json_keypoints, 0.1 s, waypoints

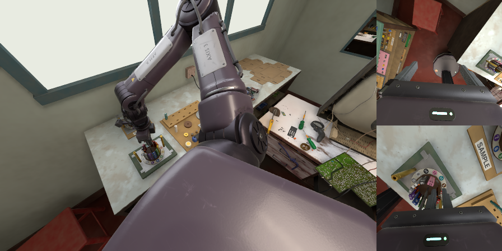R 410 -283 83, 0 0 -100, 59 -81 0, 14. L 494 180 336, 0 0 -100, 0 -100 0, 110. Base. Head -63 50. Camera 90 -69 612, 28 -57 -77, -89 -45 0
{"right": {"points": [410.7, -283.1, 203.3, 400.4, -269.6, 83.3, 420.4, -297.0, 83.3]}, "left": {"points": [494.7, 179.9, 455.5, 494.5, 115.0, 335.5, 494.4, 245.0, 335.6]}, "base": [0.0, 0.0, 0.000], "head": [-1.106, 0.880]}

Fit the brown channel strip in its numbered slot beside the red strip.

{"right": {"points": [410.2, -284.7, 203.0, 401.4, -272.0, 83.1, 419.0, -296.1, 83.0]}, "left": {"points": [494.3, 180.0, 455.5, 494.2, 115.0, 335.5, 494.1, 245.0, 335.5]}, "base": [0.6, 0.2, 0.001], "head": [-1.105, 0.879]}
